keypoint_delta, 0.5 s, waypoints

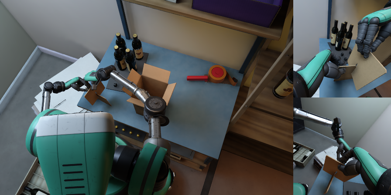R -409 1230 599, -18 97 -18, -89 -9 45, 0, tips 17 41 124, 25 54 126, 8 52 124, -10 42 56, -22 42 51. L -458 1309 629, 71 65 -28, -41 6 -91, 0, tips 13 -40 123, 22 -52 125, 1 -53 125, -10 -43 56, -22 -42 51. Base. Camera 1448, -7 92 39, 100 8 0

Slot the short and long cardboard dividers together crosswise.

R499516499500501499500501499t503526488i496488495m497488494r500499500l501499500 L499502501500500499500500499t506476489i498512495m504512493r500501501l500500500 B500500500
